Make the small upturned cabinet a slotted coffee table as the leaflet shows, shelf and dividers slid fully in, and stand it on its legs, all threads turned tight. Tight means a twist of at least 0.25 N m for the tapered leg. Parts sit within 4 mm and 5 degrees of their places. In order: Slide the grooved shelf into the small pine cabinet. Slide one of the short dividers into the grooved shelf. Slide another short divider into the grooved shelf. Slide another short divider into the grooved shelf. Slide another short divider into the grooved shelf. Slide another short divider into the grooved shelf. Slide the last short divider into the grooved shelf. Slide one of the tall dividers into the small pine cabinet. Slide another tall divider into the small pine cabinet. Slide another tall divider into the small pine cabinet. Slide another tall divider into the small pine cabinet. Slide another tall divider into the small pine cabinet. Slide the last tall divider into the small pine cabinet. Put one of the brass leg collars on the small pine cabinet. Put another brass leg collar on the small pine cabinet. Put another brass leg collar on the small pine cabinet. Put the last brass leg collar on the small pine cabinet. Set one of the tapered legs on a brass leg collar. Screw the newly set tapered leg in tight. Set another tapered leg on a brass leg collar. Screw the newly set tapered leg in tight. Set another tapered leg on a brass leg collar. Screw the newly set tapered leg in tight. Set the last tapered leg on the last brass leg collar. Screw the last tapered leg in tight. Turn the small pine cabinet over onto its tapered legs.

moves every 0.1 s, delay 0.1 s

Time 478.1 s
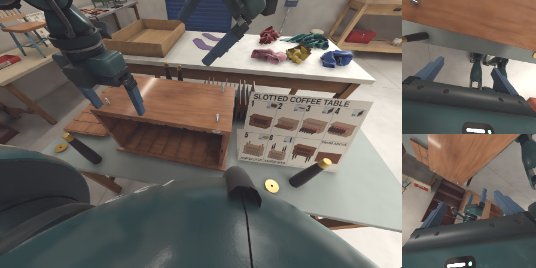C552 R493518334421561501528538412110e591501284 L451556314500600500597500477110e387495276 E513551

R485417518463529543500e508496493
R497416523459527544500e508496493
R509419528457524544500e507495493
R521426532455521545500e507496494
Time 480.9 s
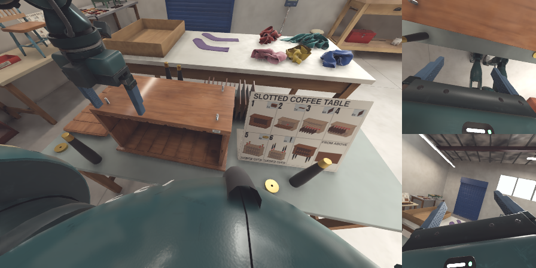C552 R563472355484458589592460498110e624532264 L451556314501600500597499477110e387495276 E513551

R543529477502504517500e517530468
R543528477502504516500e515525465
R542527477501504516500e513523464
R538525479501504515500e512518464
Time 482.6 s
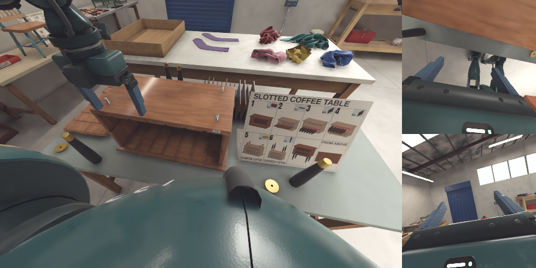C552 R593492338511454588599500488110e633547239 L453556312504600496598495482110e387495276 E513551

L513497485490490494500e502495498
L516494483488488493500e502496499
L518492481486486492500e501497499
L520490480484484492500e501497499
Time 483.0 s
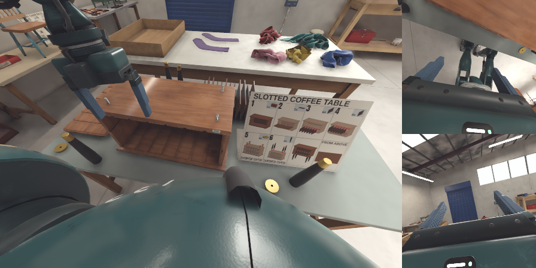C552 R593491338511454588599500488110e633547240 L459554305515597481599485500110e388493275 E513551

L522486479482482492500e502497499
L524482479480481492500e502496498
L527478480479480491500e502496498
L528474482477479491500e502496498
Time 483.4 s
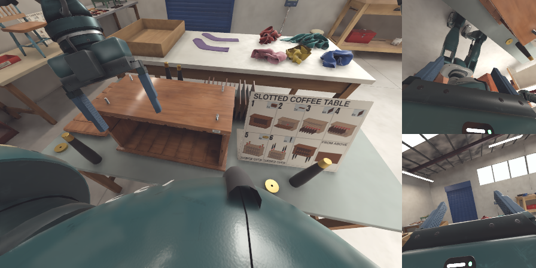C552 R593492338511454588599500488110e633547240 L469547296534586462592478532110e389491274 E513551

L529469485474478492500e503496499
L529465489471477492500e503496499
L529461493470477492500e503496498
L528456497468478492500e503495498
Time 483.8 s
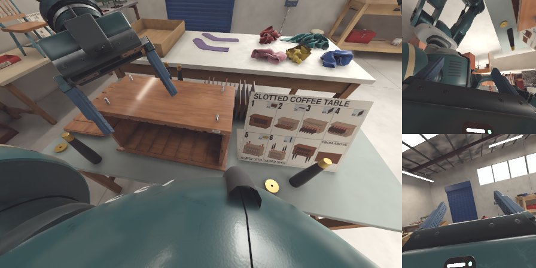C552 R593492338511454588599500488110e633547239 L482533290559562448573489568110e390489273 E513551

L527453503466478492500e503495498
L524451509465478492500e503495497
L521449514464480492500e503496497
L518449520462481492500e503496498
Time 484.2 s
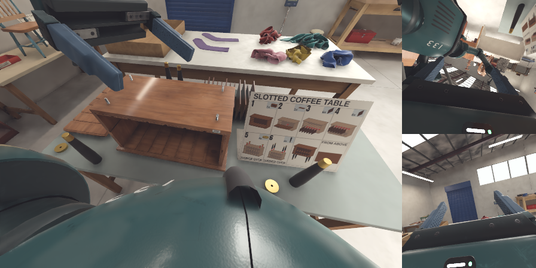C552 R593492338511454588599500488110e633547240 L493513292581527448547523585110e392486272 E513551

L514449526461482491500e503496498
L509451531461484490500e503495497
L504453535461486490500e503495497
L500456538461487489500e503496497
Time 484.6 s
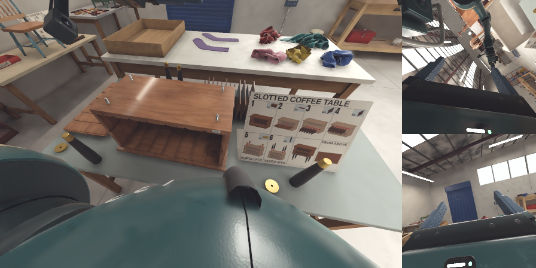C552 R593492338511454588599500488110e633547240 L498491304593490465533565569110e394484271 E513551

L495459540462489488500e502496497
L491463541464491487500e503496497
L488467541465492486500e503496497
L485472540467493485500e503496496
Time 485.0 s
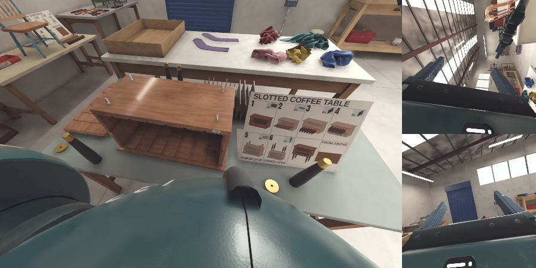C552 R593492338511454588599500488110e633547239 L496474321592462494538587530110e395482270 E513551

L482476539468494485500e503496496
L480480538470495485500e503496496
L480484535473496485500e502497498
L480488531476497485500e502497498
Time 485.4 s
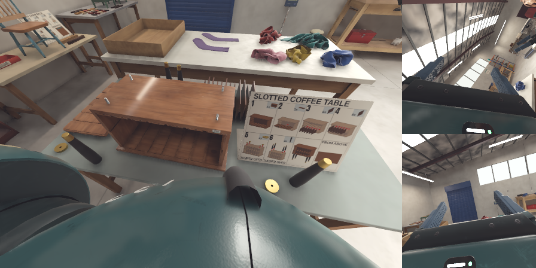C552 R593491338511454588599500488110e633547240 L488464338581446523556582492110e396480268 E513551

L480490528478498485500e503497498
L481492525481498486500e503497498
L483495522484499488500e502497498
L485497518486499490500e502498498
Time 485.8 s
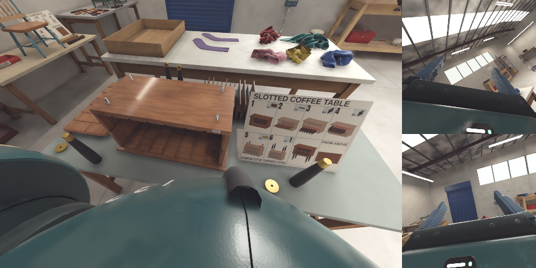C552 R593492338511454588599500488110e633547240 L480460350568441543572562471110e397479268 E513551

L487498514488499491500e501499498
L490498511491499492500e501498499
L492499509494499494500e502498499
L495500506496500496500
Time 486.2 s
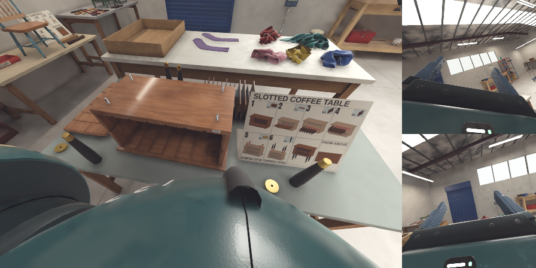C552 R593492338511454588599500488110e633547239 L475460356560440553580547462110e398478267 E513551

hold
hold
hold
L494502502495499500500e492505496
